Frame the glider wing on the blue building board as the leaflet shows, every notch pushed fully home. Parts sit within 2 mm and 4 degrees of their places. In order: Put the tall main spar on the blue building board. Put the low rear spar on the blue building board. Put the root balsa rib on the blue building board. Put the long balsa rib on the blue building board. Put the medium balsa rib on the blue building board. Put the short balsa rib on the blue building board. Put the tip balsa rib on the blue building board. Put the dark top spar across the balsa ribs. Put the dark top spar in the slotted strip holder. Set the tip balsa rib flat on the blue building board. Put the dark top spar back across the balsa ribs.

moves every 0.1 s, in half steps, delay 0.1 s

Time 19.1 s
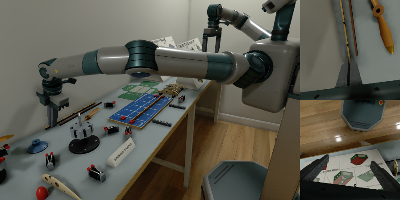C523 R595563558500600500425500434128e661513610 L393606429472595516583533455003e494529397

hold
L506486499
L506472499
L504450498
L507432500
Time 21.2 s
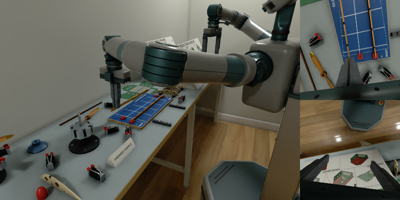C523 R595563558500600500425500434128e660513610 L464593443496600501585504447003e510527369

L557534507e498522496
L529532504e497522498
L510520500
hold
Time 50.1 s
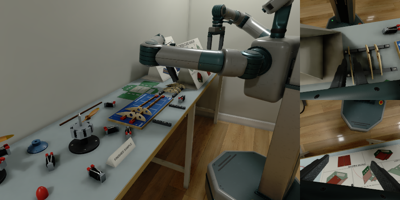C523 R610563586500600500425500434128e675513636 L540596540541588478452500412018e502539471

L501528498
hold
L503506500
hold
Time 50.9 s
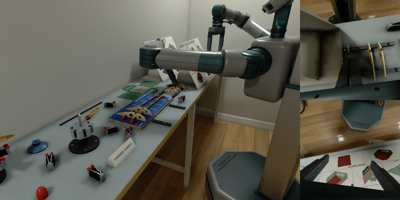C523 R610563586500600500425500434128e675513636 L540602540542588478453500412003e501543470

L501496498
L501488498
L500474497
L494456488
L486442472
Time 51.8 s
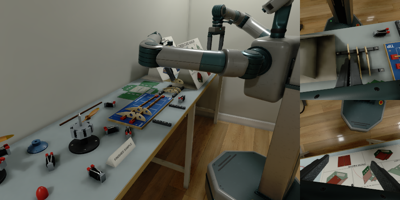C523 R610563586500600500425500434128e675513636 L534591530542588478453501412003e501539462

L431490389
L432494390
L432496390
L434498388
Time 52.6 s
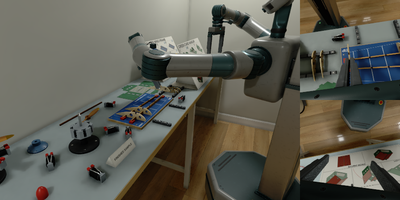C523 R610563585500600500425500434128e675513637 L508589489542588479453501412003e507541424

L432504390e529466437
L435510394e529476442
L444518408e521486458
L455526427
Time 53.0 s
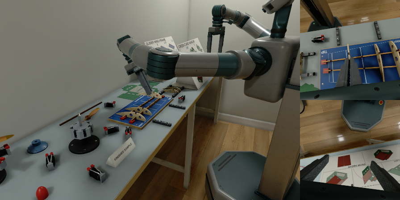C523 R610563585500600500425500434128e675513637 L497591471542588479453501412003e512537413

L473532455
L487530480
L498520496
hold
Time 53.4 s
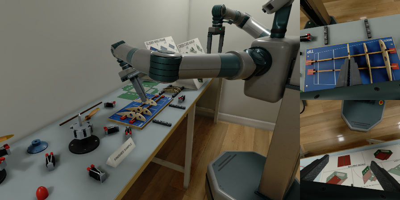C523 R610563585500600500425500434128e675513637 L493596465542588478452500412003e513539410

hold
hold
hold
L503500500
L503504500
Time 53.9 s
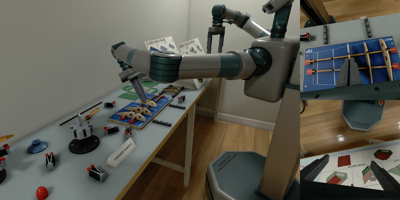C523 R610563585500600500425500434128e675513637 L493597465541588478452500412003e513539410

L503506500
L503508500
L503508500
L503510500
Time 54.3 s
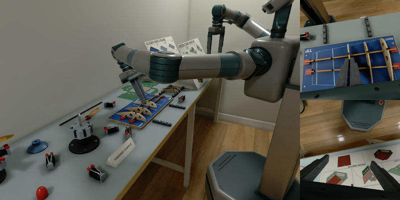C523 R610563585500600500425500434128e675513637 L493598465541588478452500412003e513539410

L503512500
L503514500
L503510500
L503510500
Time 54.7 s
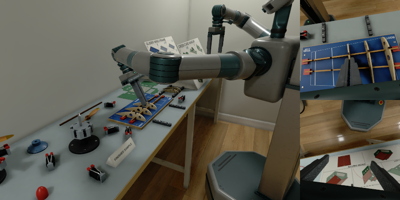C523 R610563585500600500425500434128e675513637 L493601466541588478452500412003e513540410

L503508500
L503508500
hold
hold
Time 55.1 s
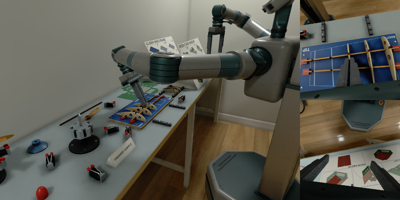C523 R610563585500600500425500434128e675513637 L493601466541588478452500412003e513540410

L504504498
L504500498500500500515
hold
hold
hold
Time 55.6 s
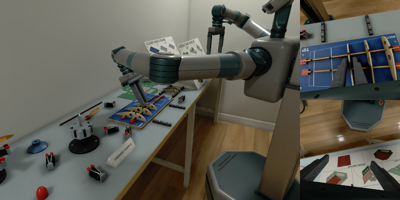C523 R610563585500600500425500434128e675513637 L493602465542588477452500412018e513540410

L504492501
L502478501
L503462502
L510446510500500503500
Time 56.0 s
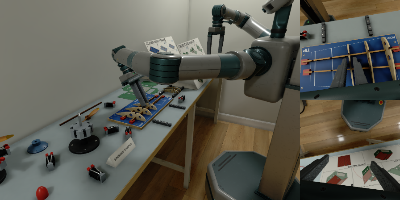C523 R610563585500600500425500434128e675513637 L493599465542588478452500412018e513540410

L519442524502500504500
L539450551506500509500e495472516
L555466576508500513500
L568480596510500520500
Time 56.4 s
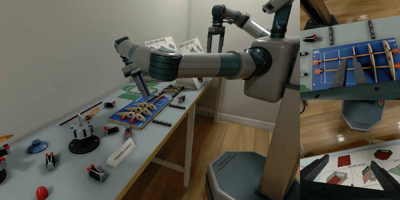C523 R610563585500600500425500434128e675513637 L498591473537591480452500412018e513536411

L574490605513498522500
L574496608515498524500
L574498608515500524500e488464543
L573500609515500524500e487456555
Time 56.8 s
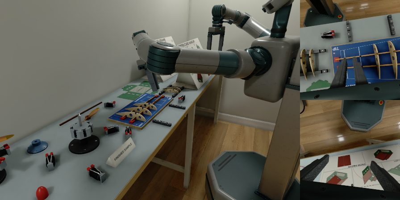C523 R610563585500600500425500434128e675513637 L510590491524596486452499412018e511531417

L575500611516500525500e486454562
L575502611516500525500e486454572
L576504609516500525500e486452582
L572508604514500521500e487454590
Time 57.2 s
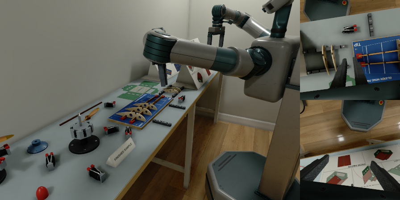C523 R610563585500600500425500434128e675513637 L522590510508599494452499412018e509523429

L568512596512500517500e491456593
L552518574509500512500
L539518551
L521514528
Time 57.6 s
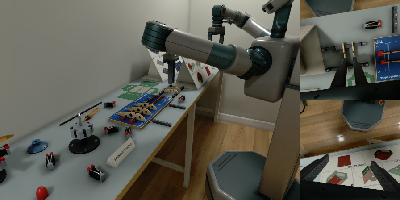C523 R610563586500600500425500434128e675513637 L531592523500600499452499412018e508517441

hold
hold
hold
hold
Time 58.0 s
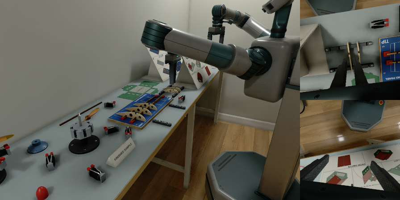C523 R610563585500600500425500434128e675513637 L533594525500600500452500412018e507516445

L501510498
L500522500502500501500
L500536500
L502540501
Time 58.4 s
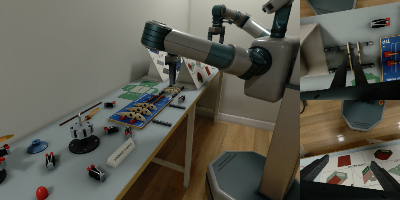C523 R610563585500600500425500434128e675513637 L532597525500600500452500412018e507518445

L503536500
L503528500
hold
L503506500
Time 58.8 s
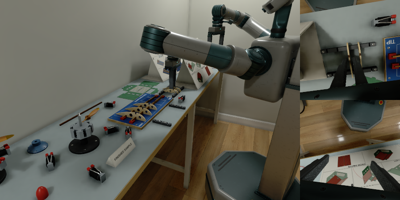C523 R610563585500600500425500434128e675513637 L532603525500600500452500412018e506520446

hold
L503498500500500500482
hold
hold
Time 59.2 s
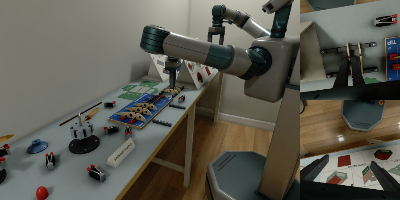C523 R610563585500600500425500434128e675513637 L532603525500600500452500412003e506521446

hold
L503496500
L501486498
L500474497
L492454487
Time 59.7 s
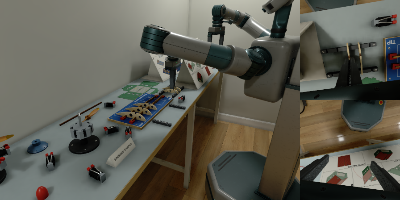C523 R610563585500600500425500434128e675513637 L532602525500600500452500412003e506521446

L484440471e510488460
L463440443e513502422
L446452415e518520399
L432468397e520542383
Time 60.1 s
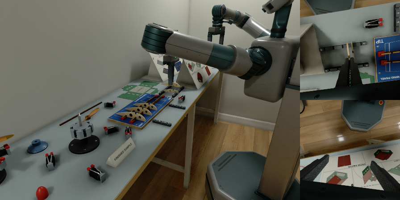C523 R610563586500600500425500434128e675513637 L527592517500600501452501412003e508521433

L428482389e523556385
L426492388e527564390
L426498388e530570400
L425504389e533572405
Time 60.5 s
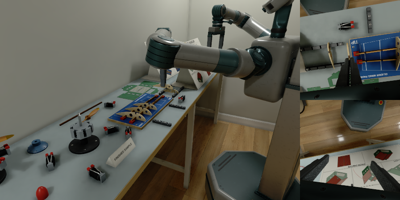C523 R610563585500600500425500434128e675513637 L516590500500600501452501412003e512528417

L427508391
L437520403
L449528422
L469532452
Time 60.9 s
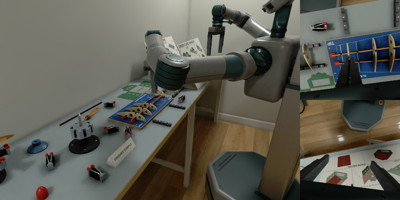C523 R610563585500600500425500434128e675513637 L503593481501600501452501412003e519544399

L485530476
L498520493
hold
hold
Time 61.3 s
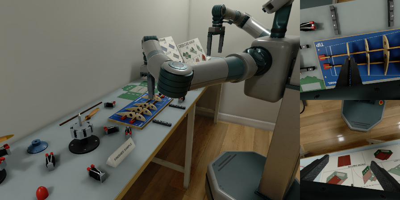C523 R610563586500600500425500434128e675513637 L501597478500600500452500412003e520546397

hold
L502498501
L502500501
L500502503
L502506501
L502508501
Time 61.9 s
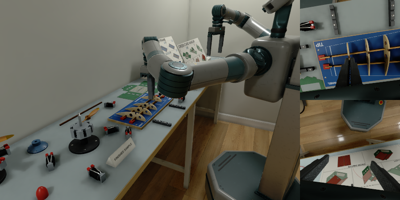C523 R610563585500600500425500434128e675513637 L501598479500600500452500412003e520546397

L503510500
L503510500
L503510500
L503510500
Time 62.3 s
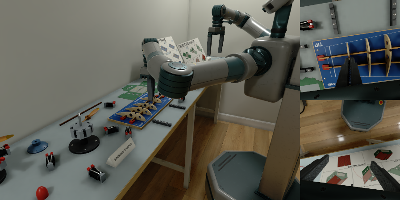C523 R610563585500600500425500434128e675513637 L501600479500600500452500412003e521547397

L503510500
L503510500
L503508500
L503506500
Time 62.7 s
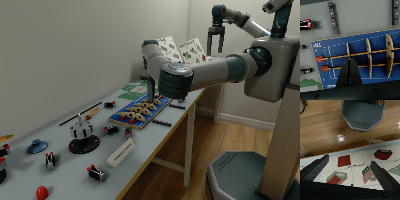C523 R610563585500600500425500434128e675513637 L501602479500600500452500412003e521548397

hold
hold
L503502500
L503500500500500500515
hold
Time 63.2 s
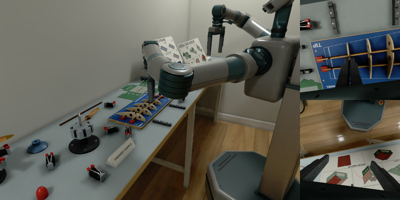C523 R610563585500600500425500434128e675513637 L501602479500600500452500412003e521547397

hold
hold
L503492500
L503478500
L502462501
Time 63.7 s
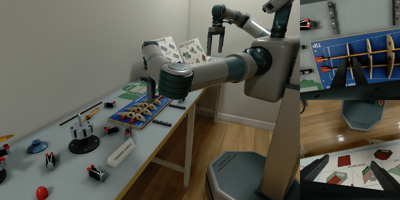C523 R610563585500600500425500434128e675513637 L501602479500600500452500412018e521547397

L508446509
L520440523
L540448550
L558462576e469434562
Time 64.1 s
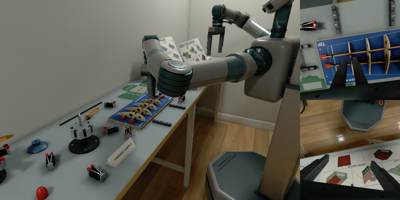C523 R610563585500600500425500434128e675513637 L502594481500600500452500412018e519543400

L571478593e465424576
L576488599
L579496601
L579500601
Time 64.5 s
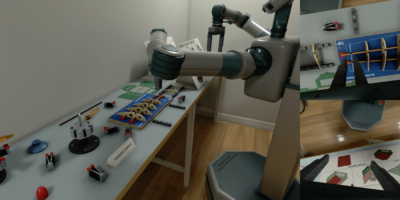C523 R610563586500600500425500434128e675513637 L513590496499600499452499412018e513530414

L576506599e474438608
L571510593e479446604
L556516572e485462584
L539518549
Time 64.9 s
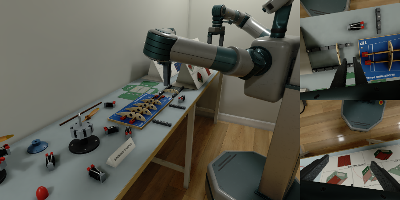C523 R610563586500600500425500434128e675513637 L526591513499600499452499412018e509520432

L520514523
L510508507
hold
hold
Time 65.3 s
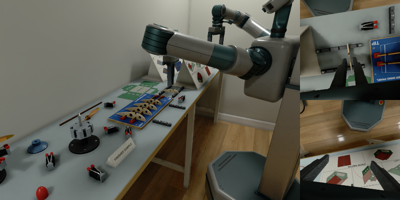C523 R610563585500600500425500434128e675513637 L529594517500600500452500412018e508520435

hold
L502510501
L502522501
L502536501
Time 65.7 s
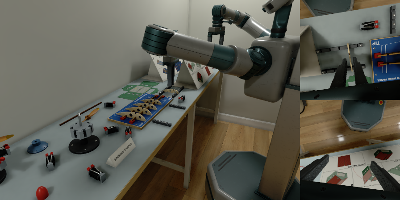C523 R610563585500600500425500434128e675513637 L529595518500600500452500412018e508520435

L502540501
L502536501
L503526500
L503514500
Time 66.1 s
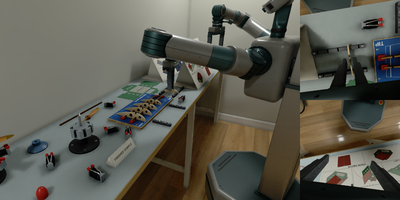C523 R610563585500600500425500434128e675513637 L529602518500600500452500412018e507523437

hold
hold
L503498500500500500482
hold
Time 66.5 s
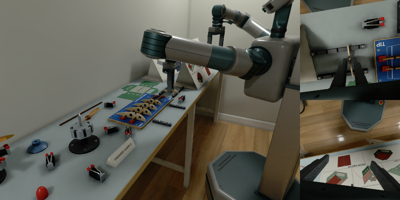C523 R610563585500600500425500434128e675513637 L529603518500600500452500412014e506524437

hold
hold
hold
L503488500
L501478498
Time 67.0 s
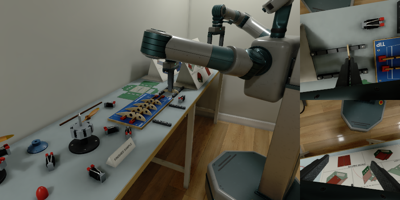C523 R610563585500600500425500434128e675513637 L529603518500600500452500412003e507524437

L498458496
L494446488e509482484
L477440468e514490458
L459446445e518504436
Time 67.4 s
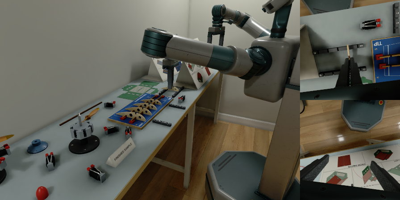C523 R610563585500600500425500434128e675513637 L528596517500600500452500412003e508521433

L442460424
L435476414
L430494410
L433508413
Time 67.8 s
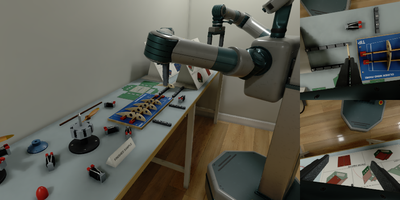C523 R610563585500600500425500434128e675513637 L518590504501600501452501412003e512529417

L445522429
L461530449
L479534472
L491528488
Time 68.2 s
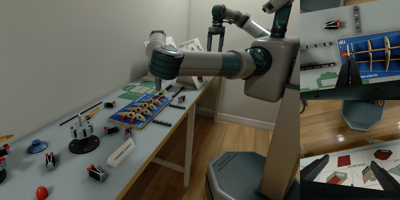C523 R610563585500600500425500434128e675513637 L509594492500600500452501412003e515537408

L500518497
hold
hold
hold
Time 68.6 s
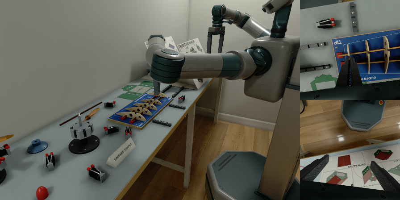C523 R610563585500600500425500434128e675513637 L508597492500600500452500412003e515538407

hold
L501500498
L501504498
L501506498
L503508500
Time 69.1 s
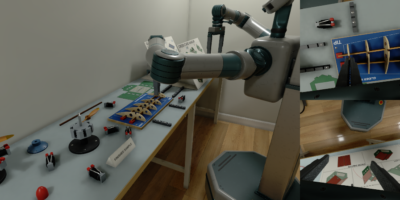C523 R610563585500600500425500434128e675513637 L508598491500600500452500412003e515538407

L502508501
L503510500
L503512500
L503512500
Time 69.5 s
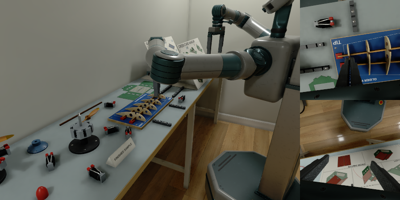C523 R610563585500600500425500434128e675513637 L508600491500600500452500412003e515539407

L503510500
L503510500
L503508500
L503506500
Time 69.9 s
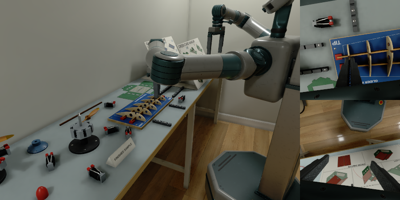C523 R610563585500600500425500434128e675513637 L508602492500600500452500412003e515540407

L503506500
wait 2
L503502500
L503500500500500500515
L503498500
hold
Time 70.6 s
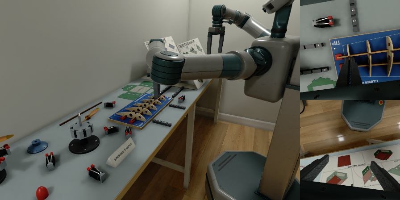C523 R610563585500600500425500434128e675513637 L508602492500600500452500412011e515540407

hold
L503496500
hold
hold
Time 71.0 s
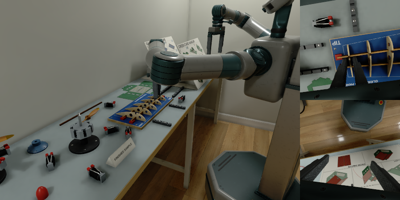C523 R610563585500600500425500434128e675513637 L508602492500600500452500412018e515540407

hold
L503494500500500500494
L503480500
L500462500
L488446496500496500500e500482503
